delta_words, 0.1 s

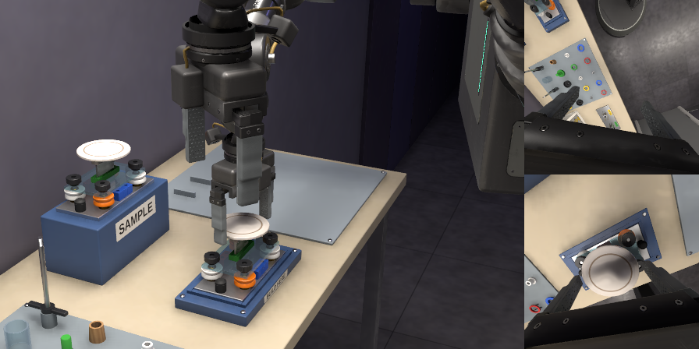R -24 618 1188, 0 100 0, 61 0 79, 110. L -39 328 748, 0 100 0, 49 0 -87, 110. Camera 728, 1 41 91, 100 -1 0

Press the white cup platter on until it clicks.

R left 1 up 18 L left 1 down 1 tipaway 0
